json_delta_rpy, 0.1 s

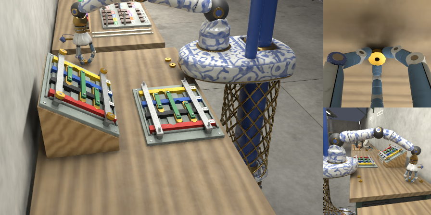R 655 -185 20, 0 1 -100, -50 -86 -1, 23, tips 0 -19 146, 16 9 146, -18 10 146. Base. Camera 597 1616 784, -15 -85 -51, -98 18 0

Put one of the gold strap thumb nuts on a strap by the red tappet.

{"arm": {"position": {"x": -3.9, "y": 5.7, "z": 15.6}, "rotation": {"roll": 0.0, "pitch": 0.0, "yaw": 2.7}, "grip": 0.06}}
